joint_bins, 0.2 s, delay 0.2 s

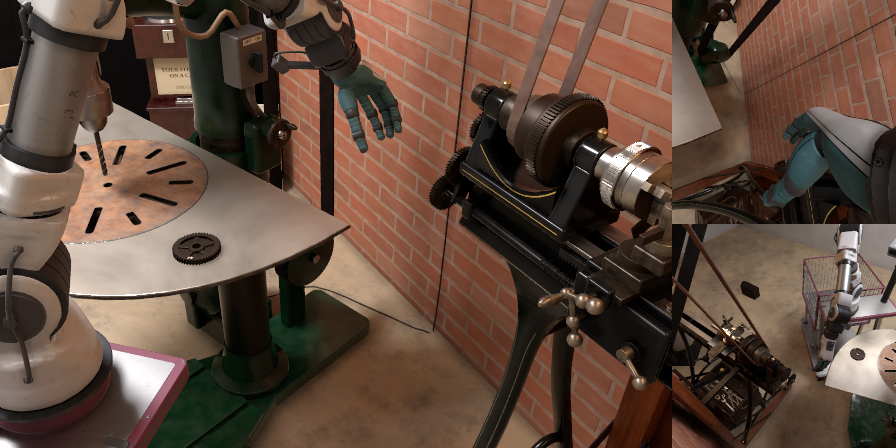R joints 59 18 34 107 -42 31 0, 751 -437 1049, -26 -40 -88, 97 -14 -22, 83, tips 15 -2 124, 21 96 126, 4 96 125, -12 97 122. Camera -241 -648 1568, 80 22 -56, 27 -96 0

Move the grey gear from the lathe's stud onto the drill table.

111 145 117 111 108 152 128 222 128 128 128 128 128 128 128 128 128 128 128 128
